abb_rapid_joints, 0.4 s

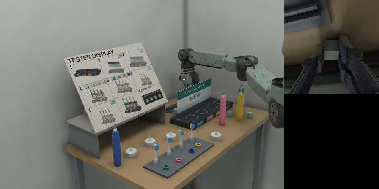R joints 47 102 -100 47 -71 106 12, 788 -264 882, -25 6 -97, -23 -97 0, 21. Torso joints 613. Base. Camera -83 1053 1442, 66 -69 -31, -73 -68 -4
MoveAbsJ [47.1,102.4,-100.1,46.7,-71.0,106.0,12.4], vmax, fine, tool0;
g_MoveTo 20.8;
Set_torso [613.0];
Set_base [0.0,0.0,0.0];

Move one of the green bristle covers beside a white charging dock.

MoveAbsJ [45.3,108.6,-98.0,41.7,-69.7,111.8,10.3], vmax, fine, tool0;
g_MoveTo 0.0;
